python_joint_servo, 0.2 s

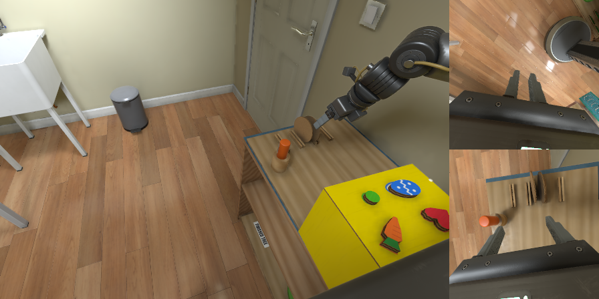R joints 115 71 -120 101 -60 -3 -68, 543 -514 223, 41 5 -91, 12 -99 0, 86. L joints 143 47 -132 120 -74 29 -87, 436 365 349, 0 0 -100, -88 -48 0, 20. Torso joints 757. Base. Head -18 47. Camera 126 -25 673, 65 -21 -73, -31 -95 0
right.servo_j([2.013, 1.246, -2.097, 1.768, -1.048, -0.045, -1.189])
right.gripper.move(0.086)
left.servo_j([2.493, 0.825, -2.307, 2.093, -1.288, 0.504, -1.522])
left.gripper.move(0.020)
torso.move(0.757)
base.move(0.000, 0.000, 0.000)
head.move(-0.316, 0.817)

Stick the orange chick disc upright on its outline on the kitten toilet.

right.servo_j([1.999, 1.225, -2.096, 1.716, -1.034, -0.024, -1.215])
right.gripper.move(0.046)
left.servo_j([2.492, 0.823, -2.307, 2.092, -1.287, 0.504, -1.523])
